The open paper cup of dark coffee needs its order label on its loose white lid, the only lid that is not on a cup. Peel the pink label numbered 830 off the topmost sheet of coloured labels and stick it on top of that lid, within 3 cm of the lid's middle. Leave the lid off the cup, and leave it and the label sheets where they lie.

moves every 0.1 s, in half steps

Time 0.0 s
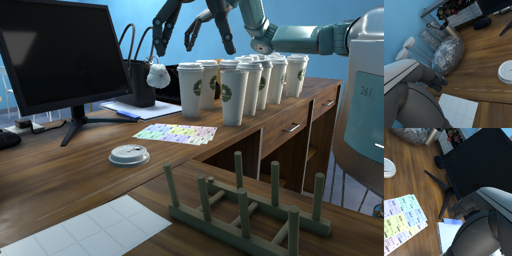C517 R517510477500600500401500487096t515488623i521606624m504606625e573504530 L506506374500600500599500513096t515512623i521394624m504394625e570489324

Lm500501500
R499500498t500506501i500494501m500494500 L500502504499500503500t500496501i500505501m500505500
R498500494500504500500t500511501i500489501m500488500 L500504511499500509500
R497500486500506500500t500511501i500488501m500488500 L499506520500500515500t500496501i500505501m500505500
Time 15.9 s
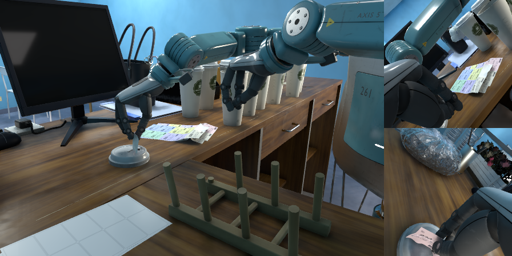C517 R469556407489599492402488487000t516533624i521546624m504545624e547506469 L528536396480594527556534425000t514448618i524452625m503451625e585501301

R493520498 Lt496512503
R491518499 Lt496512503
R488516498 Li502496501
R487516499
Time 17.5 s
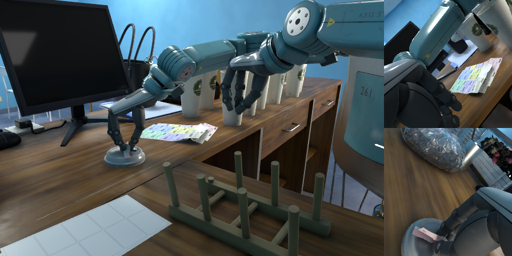C517 R465562406489599492402488487000t516533624i521548624m504548624e548510463 L528536396480594527556534425002t510467623i523451625m503449626e585501301

R498504501t499490501i500523501m500518501 Lt503498501i499498501
Rt499489501i500518499m501517500 Lm501500500
Rt499490501i500512499m500512499 Lt502497501
Rt500491500i500508499m500508499 Lt501497501
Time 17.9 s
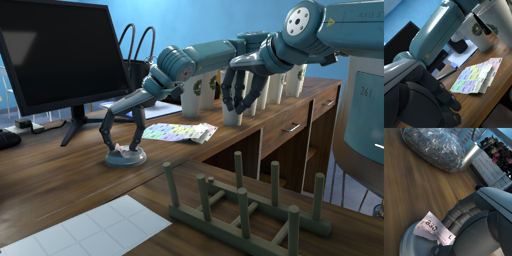C517 R465562406489599492402488487032t515525624i521573625m504573625e548510463 L528536396480594527556534425000t513465624i521451625m504450626e585501301

Rt500491500 Lt501496500i500499500
Ri500502499 Lt501495500
R498504501i500499500m500499500 Lt501495500
R497504499t499496501 Lt501495500
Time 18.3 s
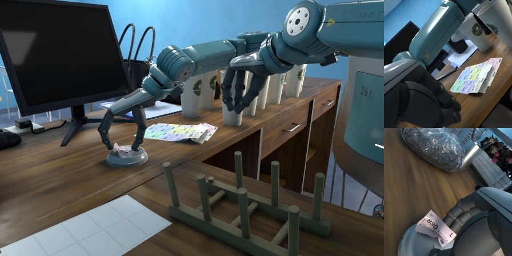C517 R465562406489599492402488487039t516521624i521575624m504574625e548510463 L528536396480594527556534425000t513462625i521452625m504449626e585501301

R496504500i500498501m500497501 Lt501496499i500499500m500501499
R496504500t499498501i500498501m500497501
R494504500t499499501i500497501
R493504498t499501501
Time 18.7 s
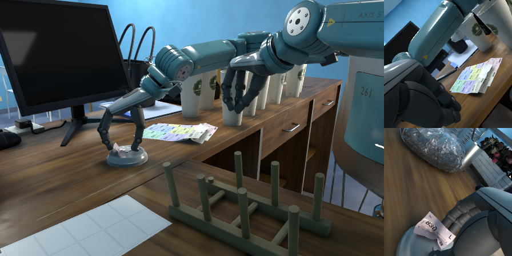C517 R464562406489599492401488487038t515518625i521572625m504571626e548510461 L528536396480594527556534425000t513461625i521452625m504450625e585501301

R494504500i500498500 Lt501496499i500499500
R496500500t500503500
R498492501t500504500
R500482500
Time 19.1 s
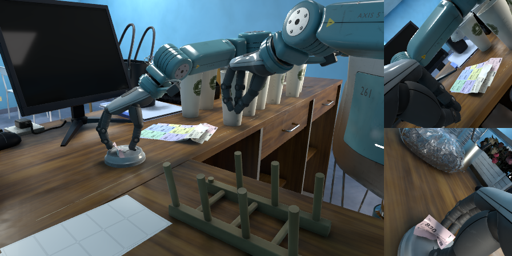C517 R463561406489599492401488487034t515521625i521570625m504571625e548510460 L528536396480594527556534425000t513461625i521452625m504450625e585501301

R503474501t500503499
R503474501
R503478501
R502484499
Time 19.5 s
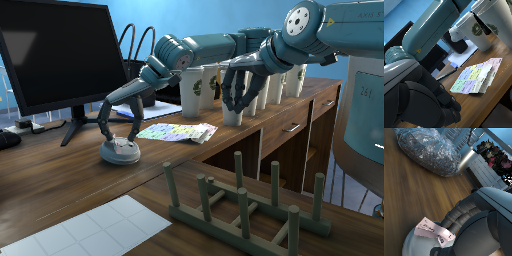C517 R464556406489599492402488487032t515524624i521570625m504571625e548507462 L528536396480594527556534425000t513461625i521452625m504450625e585501301

hold
hold
hold
Lt501497498
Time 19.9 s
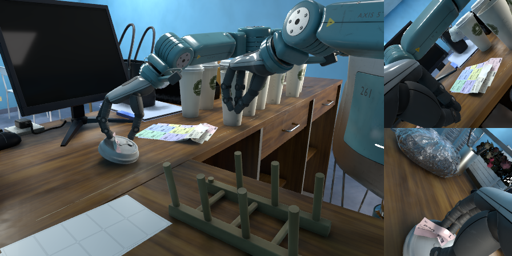C517 R464555406489599492402488487032t515524624i521570625m504571625e548506462 L528536396480594527556534425000t513461625i521452625m504450625e585501301

hold
Lt501496498m500501500
R502502499499500503500
R506506500
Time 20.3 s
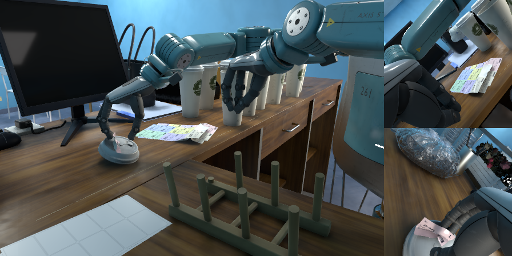C517 R464555406488599491402487487032t515524624i521570625m504571625e548506463 L528536396480594527556534425000t513462624i521453625m504451625e585501301

R509510501500500504500 Lt501496499
R513514501500500506500 Li501498500
R513516501498500507500
R511518500498500505500
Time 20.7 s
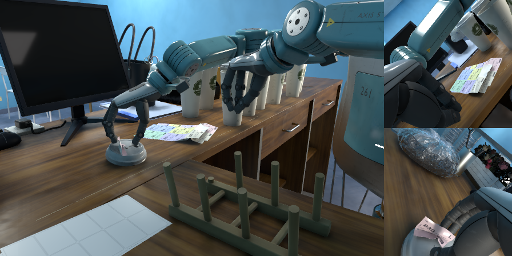C517 R466558406484598491402483488032t515524624i521570625m504571625e547508468 L528536396480594527556534425000t513461624i521453625m504451625e585501301

R506518500500500504500
R504518499
R502516499
R500512500
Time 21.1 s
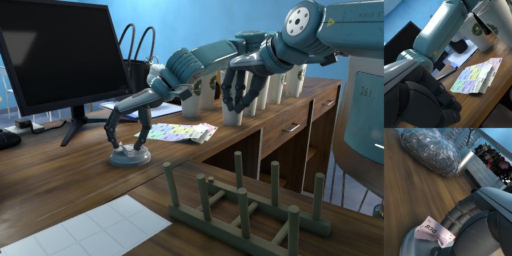C517 R467561406482598491403481488031t515524624i521570625m504571625e547509469 L528536396480594527556534425000t513461624i522453625m504451625e585501301

R500512500t500499500
R498514501
R498512501500500500500t500497501
hold
R501510502t499496501
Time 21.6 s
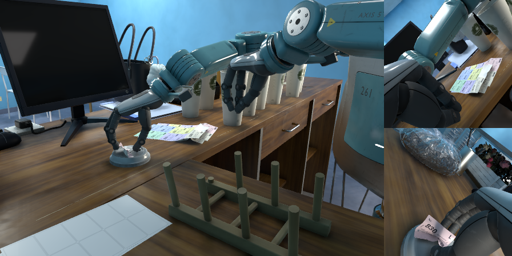C517 R467562406482598490403481488029t516526624i521570625m504571625e547510469 L528536396480594527556534425000t513461624i522453625m504451625e585501301

Rt499495501
hold
Rt499494501
Rt499493502
Ri500513500m500513500
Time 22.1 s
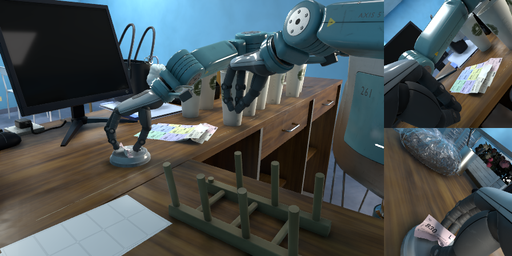C517 R467562406482598490403481488029t516526624i521570625m504571625e547510469 L528536396480594527556534425000t513461624i522453625m504451625e585501301

Ri500520501m500516501
Rt499493501i500520500m500516501
Ri500514499m500515499
hold
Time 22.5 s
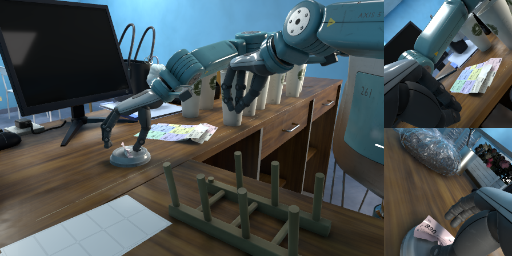C517 R467562406482598490403481488048t516526625i521590626m504587627e547510469 L528536396480594527556534425000t513461624i522453625m504451625e585501301

Ri500504500
hold
hold
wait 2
R500500500
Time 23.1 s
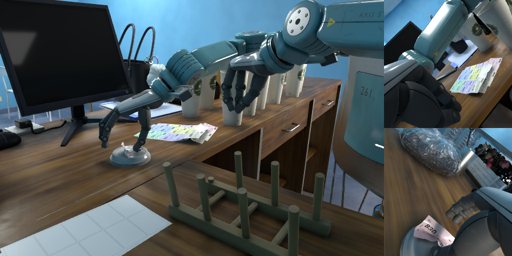C517 R467562406482598490403481488056t516525624i521596626m504596625e547510469 L528536396480594527556534425000t513461624i522453625m504451625e585501301

R498488501
R494478502
R491472504
R484478504
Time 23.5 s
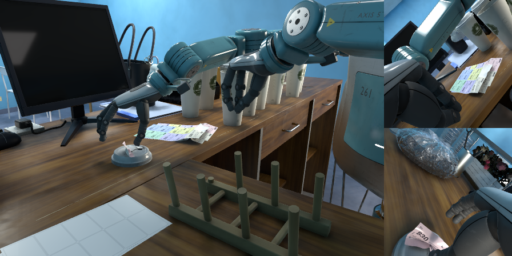C517 R466558407482598491403481488061t515520625i521596626m504596625e547508469 L528536396480594527556534425000t513461624i522453625m504451625e585501301

R477486503
R475498501
R477508501
R481516497
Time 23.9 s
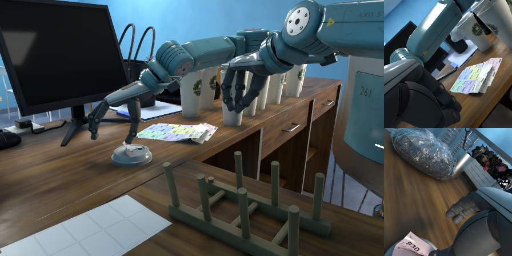C517 R461557407482598491403481488062t515519625i521596626m504596625e548508464 L528536396480594527556534425000t513461624i522453625m504451625e585501301

R484518498 Lt501497499
R488518498
R491516499
R494516500
